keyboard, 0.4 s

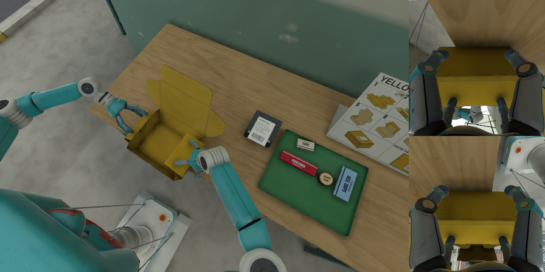R -69 752 209, -36 90 25, -92 -31 -24, 121, tips 0 -64 123, 64 0 123, 0 70 121, -69 0 122. L -318 745 375, 65 65 -40, 0 53 85, 114, tips 0 64 124, 64 0 123, 0 -63 123, -64 0 124. Base. Camera 1632, -3 92 38, 100 4 0

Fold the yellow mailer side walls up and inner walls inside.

R> a13 f4 w8 k1 l3 x15 middle 0 -6 2 ring 4 0 1 L> d1 f4 s1 i3 j4 x1
